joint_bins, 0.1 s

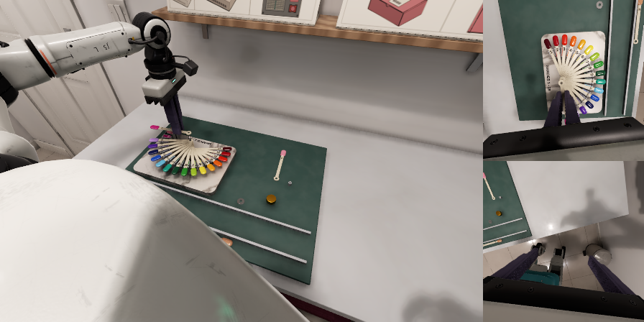R joints 117 42 -79 117 -58 105 -99, 325 -152 301, 0 0 -100, 0 -100 0, 128. L joints 72 90 -70 95 -90 91 -56, 371 546 106, 1 0 -100, -87 -49 -1, 8. Torso joints 391. Base. Camera 128 55 501, 50 48 -72, 69 -73 0

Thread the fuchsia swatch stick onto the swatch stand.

128 128 128 128 128 128 128 255 128 128 128 128 128 127 128 0 128 128 128 128
